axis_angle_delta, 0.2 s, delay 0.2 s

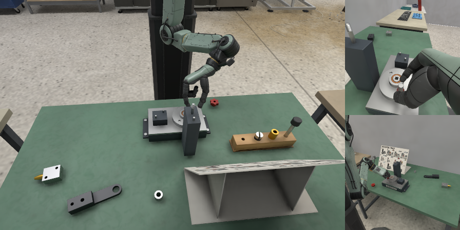R 436 10 119, 50 -9 -86, -17 -98 0, 15, tips 19 32 149, 20 80 151, 8 52 88, -13 49 78. Base. Camera 993 -177 677, -67 12 -73, 15 99 2

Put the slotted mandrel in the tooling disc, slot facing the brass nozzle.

position: 1.9 2.7 2.3; rotation: 0.00 0.01 1.00 9.4; gripper: 1.6; thumb: 0.1 -0.1 0.0; index: 0.0 0.0 -0.1; middle: 0.0 0.0 0.2; ring: 0.0 0.0 0.1
